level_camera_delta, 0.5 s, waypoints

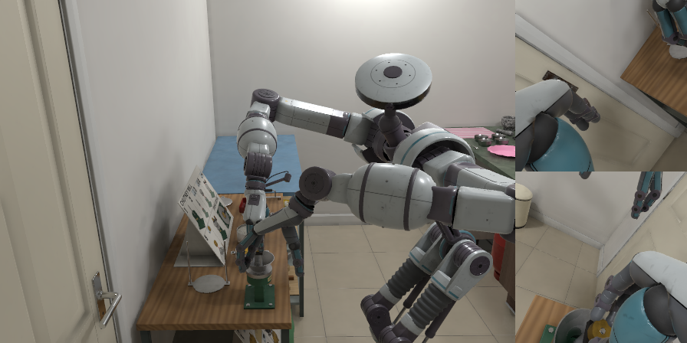R -19 682 1243, 1 100 1, -24 1 -97, 21, tips 21 37 153, 33 77 154, 8 80 154. L 16 605 977, -7 96 -26, 96 -1 -28, 119, tips 22 13 151, 30 -130 153, 6 -130 155. Base. Camera 1683, -1 33 94, 100 3 0

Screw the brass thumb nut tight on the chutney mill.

R499501499500577501485t503529489i498487495m500486494 L499500500500500500499t500500500i500500500m500501500 B500500500
